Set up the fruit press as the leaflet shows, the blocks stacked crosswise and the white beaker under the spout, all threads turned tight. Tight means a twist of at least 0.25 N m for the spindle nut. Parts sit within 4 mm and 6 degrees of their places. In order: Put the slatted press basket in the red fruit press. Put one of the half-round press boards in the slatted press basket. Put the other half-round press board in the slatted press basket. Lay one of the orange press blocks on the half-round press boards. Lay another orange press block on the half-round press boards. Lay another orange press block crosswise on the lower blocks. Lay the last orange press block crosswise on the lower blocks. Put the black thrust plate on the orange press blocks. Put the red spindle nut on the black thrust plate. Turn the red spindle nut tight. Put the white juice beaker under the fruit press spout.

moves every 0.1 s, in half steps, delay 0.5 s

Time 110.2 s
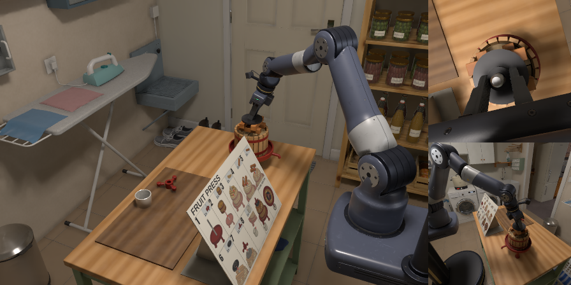C532 R533679584469594515544500590031e582582509

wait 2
R503494497
R505486495
R510468492
R509456490
R493450486
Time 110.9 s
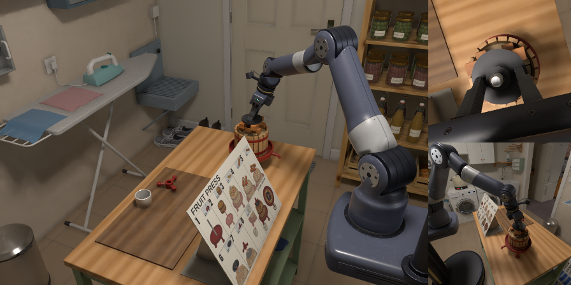C532 R533679584469594515544500590046e582582509

R472452482
R438468475
R411488468500498500500
R394514461
R391534458500500500540
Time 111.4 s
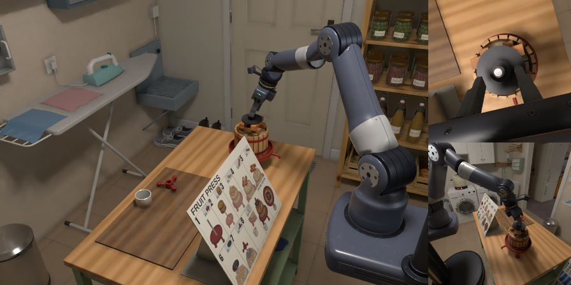C532 R534671582469594515544500590046e584578505

R394552455499500502540
R401560453499498502537
R405570452
R408574450
R410576451
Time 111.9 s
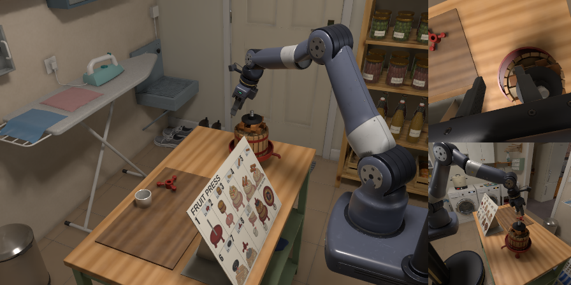C532 R510670574469594515544500590050e573581502

R412574449
R413574448
R411572447500498500500
R418562451
R427550456
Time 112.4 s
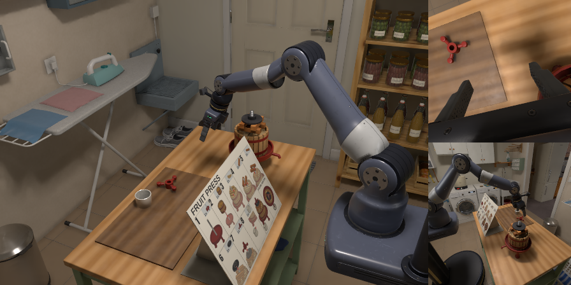C532 R484689561469594515543500590087e556594502

R447532467
R466520479
R486506492
hold
hold
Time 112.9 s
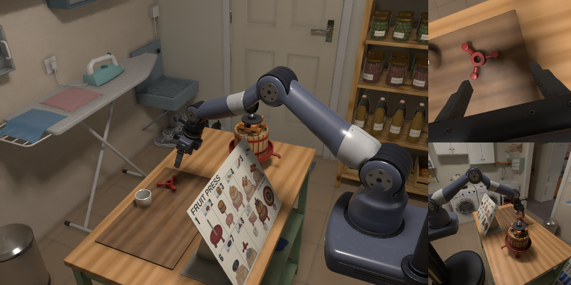C532 R461708548469594514542500591087e540611498

R502498501
hold
hold
R502498501
R503498503
hold
